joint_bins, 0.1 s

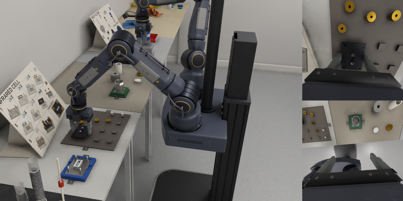R joints -26 -1 -1 105 -18 86 28, 329 -174 314, 0 0 -100, 0 -100 0, 110. L joints -5 47 -12 89 -16 44 99, 527 228 22, 0 0 -100, -100 -1 0, 68. Torso joints 481. Base. Camera -25 1389 900, 17 -85 -50, -98 -20 1

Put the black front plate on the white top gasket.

128 128 128 128 128 128 128 255 128 126 128 128 128 129 128 143 128 128 128 128
